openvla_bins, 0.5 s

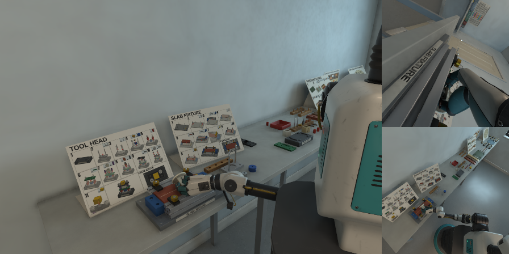R -30 240 1022, -59 -2 81, -79 24 -57, 28, tips 15 24 124, 24 67 125, 7 67 125, -10 40 58, -21 40 53. Base. Camera 664, -4 -94 -35

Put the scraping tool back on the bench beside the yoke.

140 97 127 103 162 123 36 128 128 128 128 128 128 128 128 128 127 129 126 127 130 126 128 128 128
